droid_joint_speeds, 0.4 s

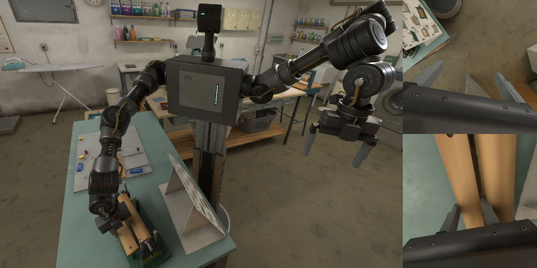R joints 77 0 -122 36 -62 27 75, 603 -135 919, -15 10 -98, -84 51 18, 43. L joints -17 136 18 105 -72 40 126, 426 486 1357, 0 0 -100, 0 100 0, 110. Torso joints 917. Base. Camera 946 292 1668, -81 -28 -52, -35 94 5

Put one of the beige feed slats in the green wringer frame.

[-0.01, 0.00, 0.01, 0.00, 0.00, -0.01, 0.00, 0.47, 0.02, -0.01, -0.01, 0.01, -0.01, 0.00, 0.00, 0.00, 0.000, 0.000, 0.000, 0.000]
